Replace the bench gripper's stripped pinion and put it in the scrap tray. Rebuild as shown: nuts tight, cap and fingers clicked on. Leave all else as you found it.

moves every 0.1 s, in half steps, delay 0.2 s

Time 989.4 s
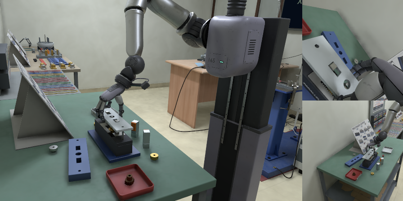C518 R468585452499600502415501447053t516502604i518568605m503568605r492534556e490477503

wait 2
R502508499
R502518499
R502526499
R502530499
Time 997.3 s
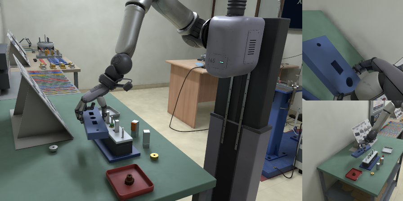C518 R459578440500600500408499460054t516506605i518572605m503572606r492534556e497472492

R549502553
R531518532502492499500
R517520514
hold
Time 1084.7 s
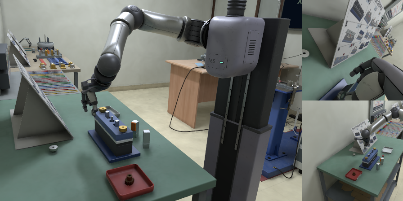C518 R450581451500600500418500557025t512513604i513565605m505537562r492534556e481500502

R457526455500370500500
R441536449500384500500
R419550448498418501500
R405560449498454501500
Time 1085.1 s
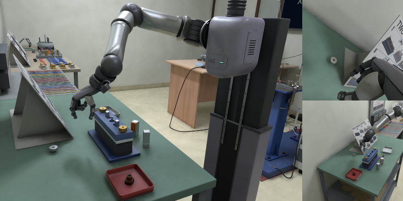C518 R444585444501600501401501489025t512513604i513565605m505537562r492534556e480499509

R402566459
R412566468
R432562479
R454554489
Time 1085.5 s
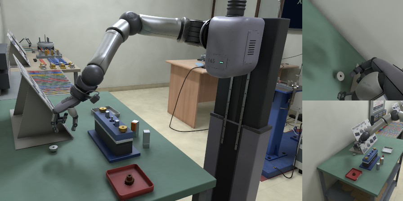C518 R428596437501600501405501469025t512513604i513565605m505537562r492534556e480509501

R473538494
hold
hold
hold
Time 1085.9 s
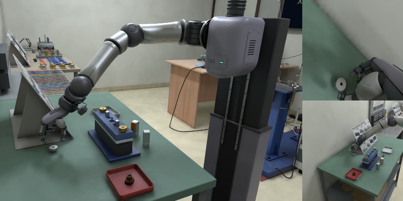C518 R423602435501600500405501469025t512513604i513565605m505537562r492534556e482518496

hold
hold
R503510501
R504520500
R504528500
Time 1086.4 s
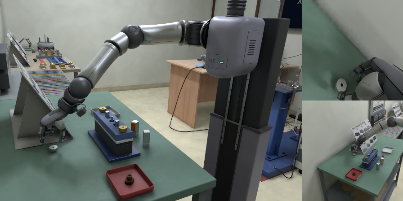C518 R423603436500600500405500470025t512513604i513565605m505537562r492534556e482518495

R504528498
R502520499
hold
hold
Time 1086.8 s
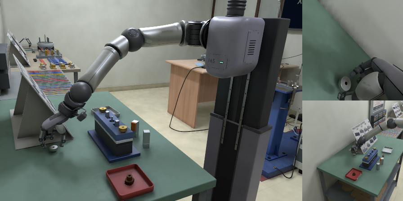C518 R423607435501600500405500470025t512513604i513565605m505537562r492534556e483522494

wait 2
Rt501505500i500495500
hold
Ri500495500
Rt500504500i500494500
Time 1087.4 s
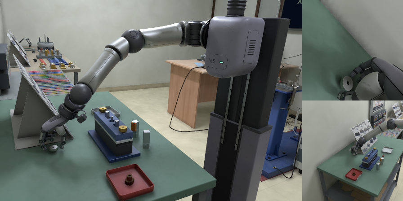C518 R423608435500600500405500470022t513516604i513563605m505537562r492534556e483522494

hold
Rt500504500i500494500
Rt500501500i500497499
Rt500507499i501491498m500500499r500500498
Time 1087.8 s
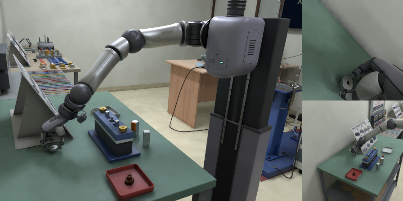C518 R423608435500600500405500470016t513519604i513558606m505537562r492534556e483522494

Rt501513497i502486496m500500497
Rt501516496i502485496r500500497
R504488500t501517495i502484495m500500497
R504472500501498502500m500500497r500500498
